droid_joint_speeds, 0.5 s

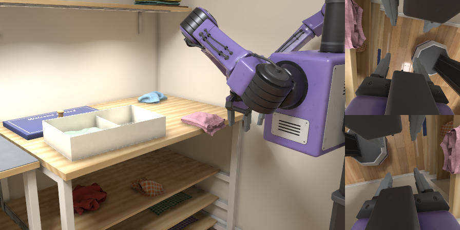R joints 144 27 18 119 -25 -38 -60, 440 -174 62, 2 24 -97, 99 15 6, 60. L joints 122 4 55 103 -54 -48 14, 428 -79 59, 11 -23 -97, -99 -15 -8, 63. Torso joints 687. Base. Camera -427 904 455, 77 -58 -27, -60 -80 1

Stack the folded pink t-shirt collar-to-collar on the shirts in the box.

[0.01, 0.00, 0.00, 0.00, 0.00, 0.00, 0.00, 0.36, 0.28, -0.34, -0.27, 0.11, -0.68, 0.40, 0.58, 0.26, -0.001, 0.000, 0.000, 0.000]
